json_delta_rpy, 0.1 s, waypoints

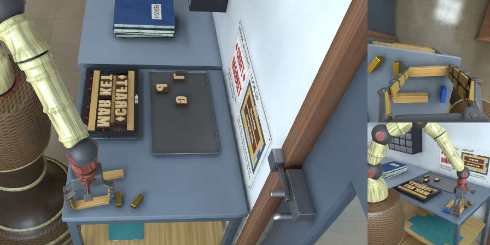R 411 -412 22, 0 0 -100, -98 -21 0, 111. Base. Camera 573 -1047 1197, 10 63 -77, 99 -5 9

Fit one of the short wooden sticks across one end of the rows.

{"arm": {"position": {"x": -0.1, "y": 6.3, "z": 39.8}, "rotation": {"roll": -0.1, "pitch": -0.1, "yaw": -0.5}, "grip": 0.77}, "base": {"forward": 0.1, "left": 0.3, "turn_left": 0.0}}
